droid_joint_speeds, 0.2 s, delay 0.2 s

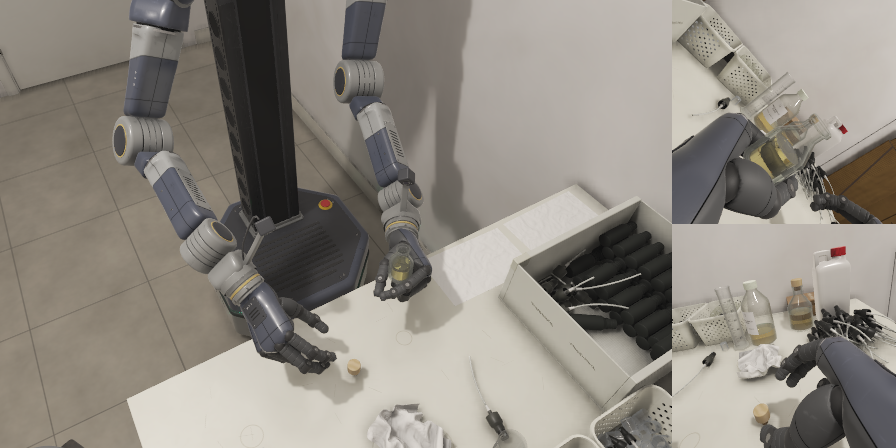R joints 49 34 -57 66 66 -26 12, 665 -228 78, 42 65 -63, 90 -39 20, 49, tips 15 15 125, 24 78 125, 7 79 125, -10 41 66, -22 39 59. L joints -35 31 27 45 120 -24 -46, 651 -108 111, 34 -94 1, -94 -34 0, 0, tips 15 -40 123, 17 -51 124, 6 -45 63, -10 -43 56, -22 -42 51. Torso joints 560. Camera 1043 -425 843, -57 33 -75, 50 87 0

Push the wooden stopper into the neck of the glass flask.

[-0.11, -0.06, 0.16, -0.15, 0.46, 0.01, -0.53, 0.49, 0.000, 0.000, 0.000, 0.000, 0.000, 0.000, 0.000, 0.000, 0.000, 0.000, 0.000, 0.000, 0.000, 0.000, 0.000, 0.00, 0.00, 0.00, 0.00, 0.00, 0.00, 0.00, 1.00, 0.000, 0.000, 0.000, 0.000, 0.000, 0.000, 0.000, 0.000, 0.000, 0.000, 0.000, 0.000, 0.000, 0.000, 0.000, 0.000]
